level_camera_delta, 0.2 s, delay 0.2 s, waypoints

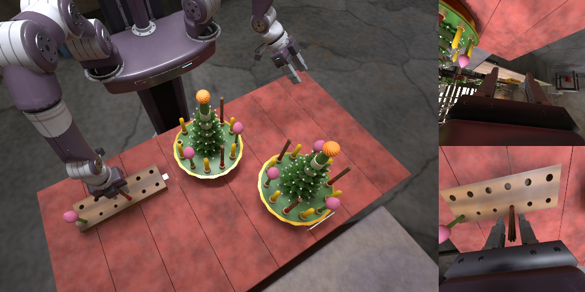R -338 745 219, 0 100 -1, 87 0 50, 31. L 278 592 598, 65 68 -34, 48 -1 88, 56. Base. Camera 1662, 0 89 47, 100 0 0

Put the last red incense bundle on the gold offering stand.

R500498500499500500469 L500500501 B501500500
